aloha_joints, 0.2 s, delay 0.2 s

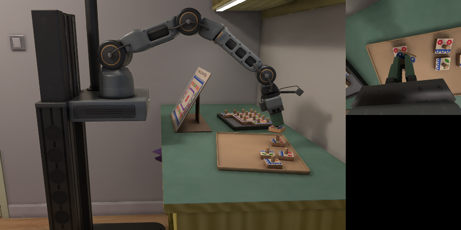R joints 11 61 68 0 32 -2, 680 -123 104, 31 -6 -95, -17 -99 1, 11. Torso joints 587. Base. Camera 238 -1207 406, 4 97 -24, 100 -4 0
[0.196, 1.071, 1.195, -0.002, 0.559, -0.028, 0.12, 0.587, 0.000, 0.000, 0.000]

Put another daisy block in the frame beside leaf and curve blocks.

[0.001, 1.018, 1.306, -0.263, 0.546, 0.640, 0.00, 0.587, 0.000, 0.000, 0.000]
